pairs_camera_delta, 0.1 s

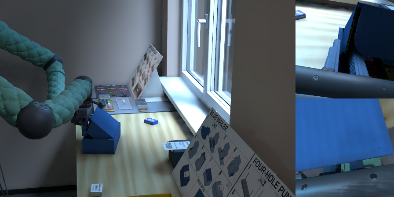R -270 146 1956, 0 95 30, -8 30 -95, 14. L -224 98 2100, 98 21 -2, -9 32 -94, 17. Base. Camera 798, 0 -95 -30

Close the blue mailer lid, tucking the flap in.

R: position x=+0 y=+7 z=+1 rotation rx=-0.1 ry=+0.1 rz=-0.1 | L: position x=-2 y=-1 z=+0 rotation rx=+0.0 ry=+0.4 rz=-0.1 grip=+1 | base forward=+0 left=+0 turn_left=+0.0
